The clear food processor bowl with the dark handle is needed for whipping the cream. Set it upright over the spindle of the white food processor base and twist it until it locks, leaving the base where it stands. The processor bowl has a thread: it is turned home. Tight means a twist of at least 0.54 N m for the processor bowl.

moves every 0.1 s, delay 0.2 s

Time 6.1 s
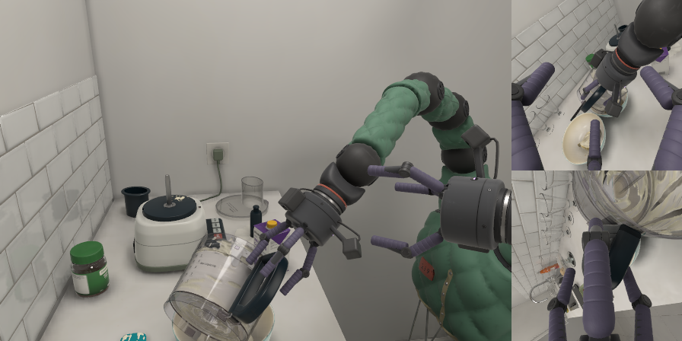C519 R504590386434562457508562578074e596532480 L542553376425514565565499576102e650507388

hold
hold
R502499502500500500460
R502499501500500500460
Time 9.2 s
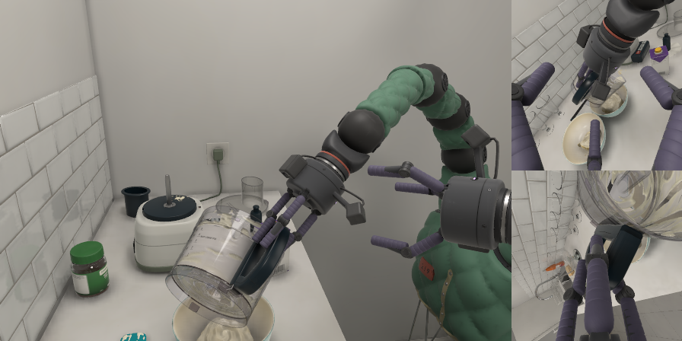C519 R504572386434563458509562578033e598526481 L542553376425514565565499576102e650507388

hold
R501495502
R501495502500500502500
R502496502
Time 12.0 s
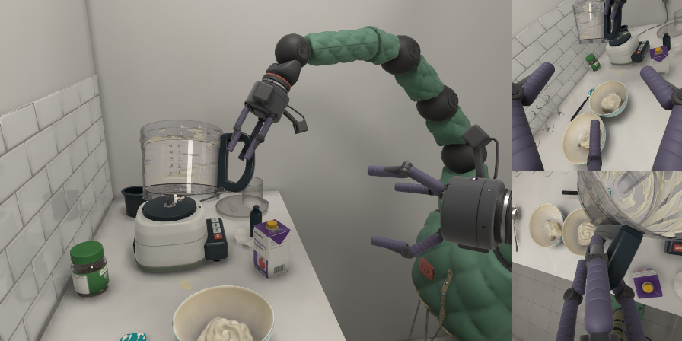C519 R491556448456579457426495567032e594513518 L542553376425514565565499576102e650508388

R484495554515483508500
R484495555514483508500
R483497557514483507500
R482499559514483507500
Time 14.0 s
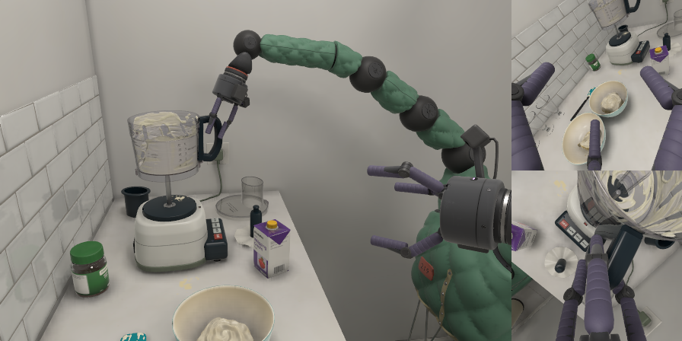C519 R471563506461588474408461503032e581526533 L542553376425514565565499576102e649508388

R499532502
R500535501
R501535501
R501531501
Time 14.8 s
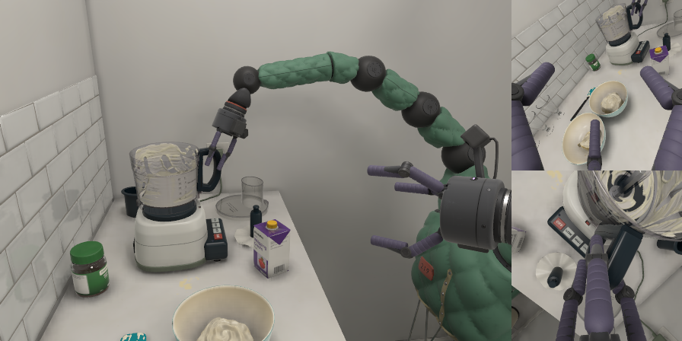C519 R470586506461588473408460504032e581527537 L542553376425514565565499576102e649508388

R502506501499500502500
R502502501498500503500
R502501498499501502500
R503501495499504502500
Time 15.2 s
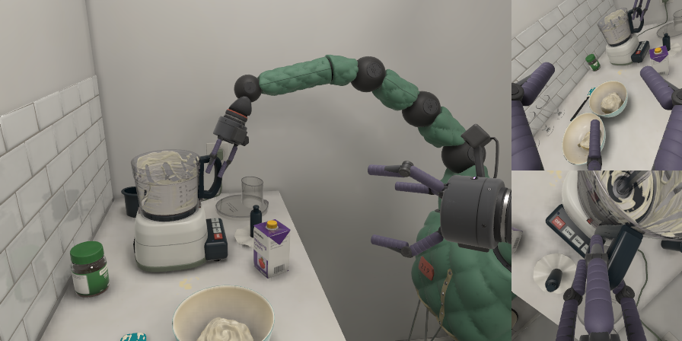C519 R471589507460588473409460504033e581527537 L542553376425514565565499576102e649508388

R506501489499509501500
R508501484499514501500
R508501479499518501500
R508500478499519501500
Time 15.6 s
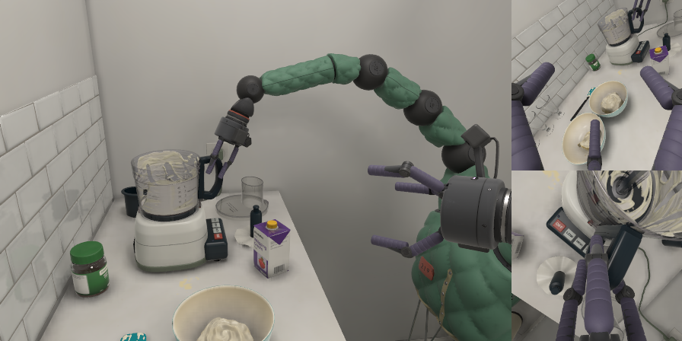C519 R472589504457587477410459513033e583525536 L542553376425514565565499576102e649508388

R506500479499517500500
R505500482499514500500
R503500486499511500500
R503500489499508500500
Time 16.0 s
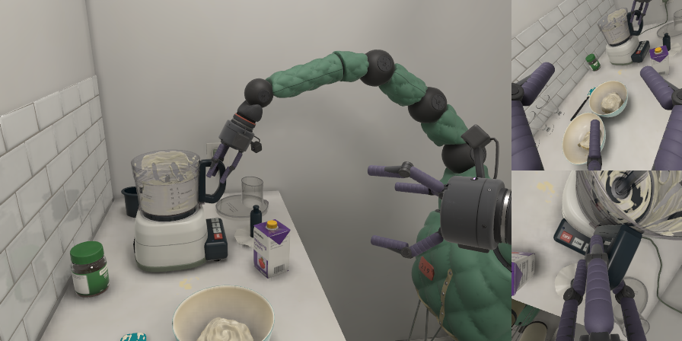C519 R473590497452587487415458533032e585522531 L542553376425514565565499576102e649508388

R502500492499505500500
R502500495499503500500
hold
R501500497
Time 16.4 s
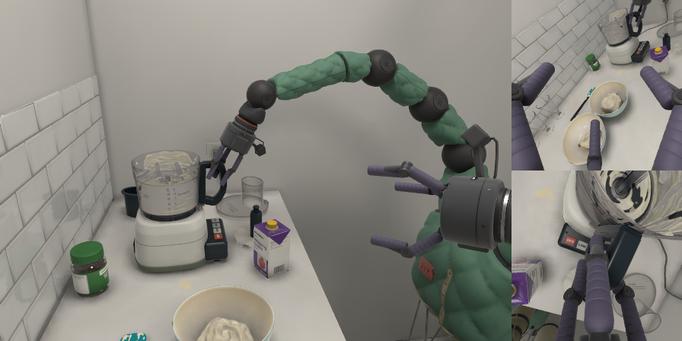C519 R474590495451587491418458539032e585522529 L542553376425514565565499576102e649508388

hold
hold
R500501497500501498539
hold
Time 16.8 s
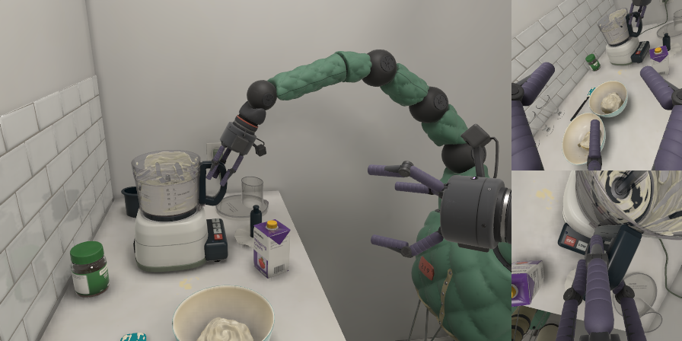C519 R474590494451587491418458540032e585522529 L542553376425514565565499576102e649508388

R500501498
hold
hold
hold
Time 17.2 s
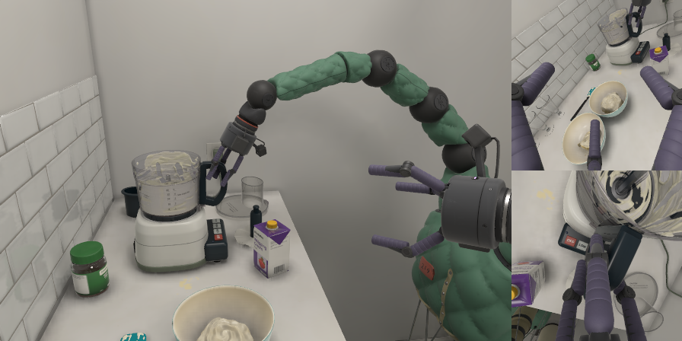C519 R474590493452587491418459540046e585523528 L542553376425514565565499576102e649508388

R503498502 L503497502
hold
R505492503500500501500
R511480506499499503500
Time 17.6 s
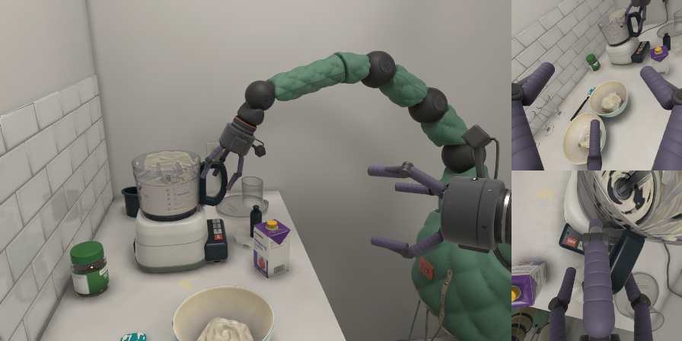C519 R474590493453588491418459540072e585523528 L542553376425514565565499576102e649508388

R518465508499498503500
R525455509
R527452508
R526454506500500500500
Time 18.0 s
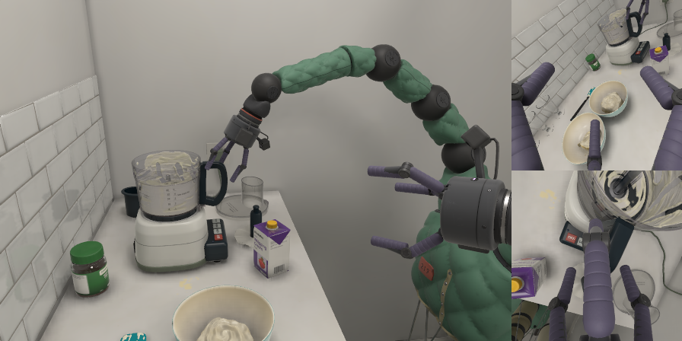C519 R479581495450586490419457540072e591516531 L542553376425514565565499576102e650508388

R520465505 L500499501
R512479503
hold
hold
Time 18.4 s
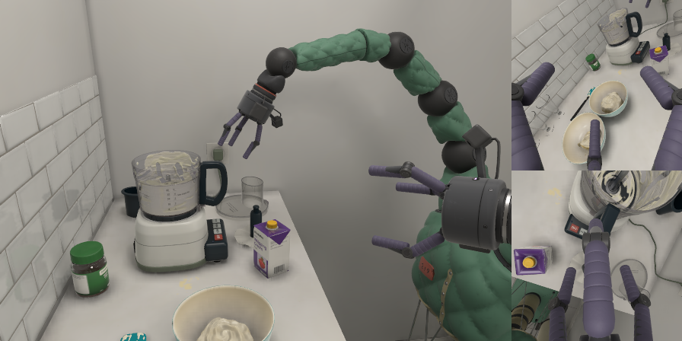C519 R486569497450586490419457540072e598511534 L542553375425514565565499576102e649508388

hold
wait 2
R502498502
R502497503
hold
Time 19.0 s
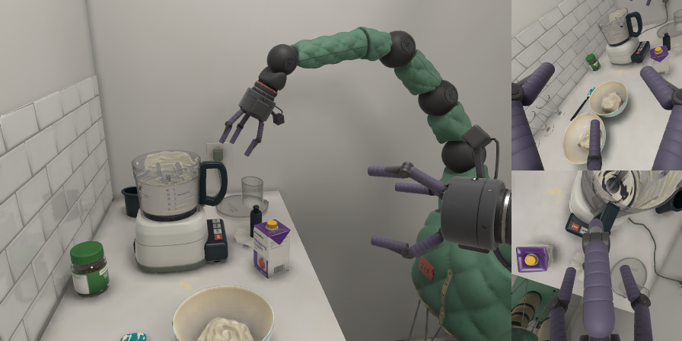C519 R486568497450586490419457539072e599510534 L542553375425514565565499576102e649508388

L501498502
hold
hold
hold
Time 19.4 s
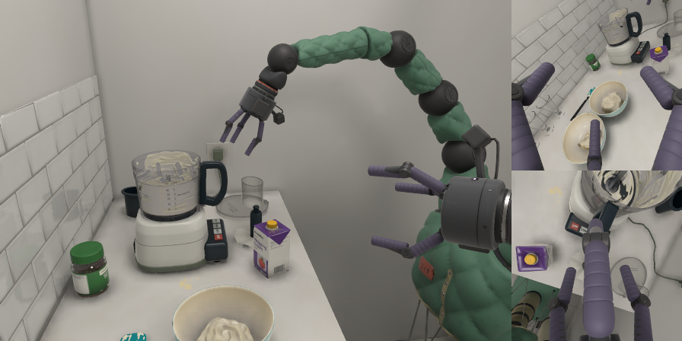C519 R486567497450586490419457539072e599510534 L542553376425514565565499576102e649508388

hold
hold
hold
hold
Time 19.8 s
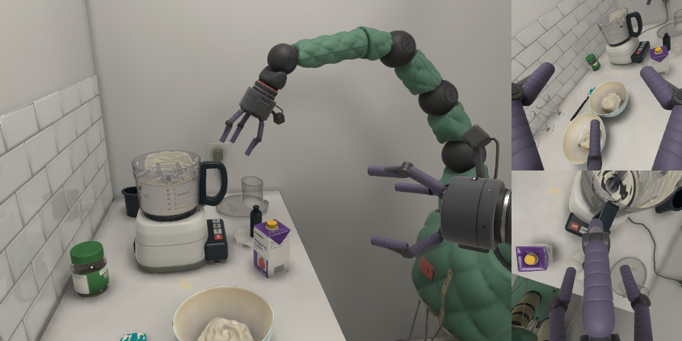C519 R486567497450586490419457539072e599510534 L542553376425514565565499576102e649508388

hold
hold
hold
hold
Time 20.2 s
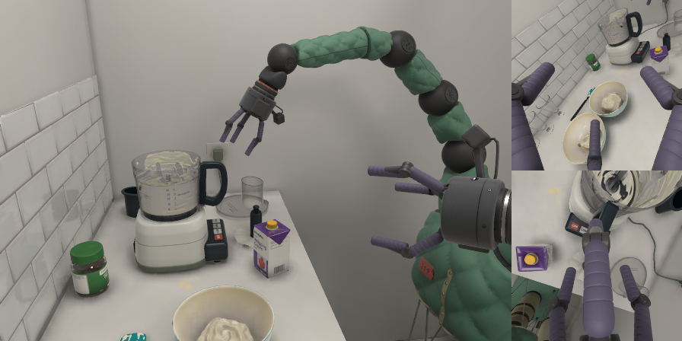C519 R486567497450586490419457539072e599510534 L542553376425514565565499576102e649508388

done
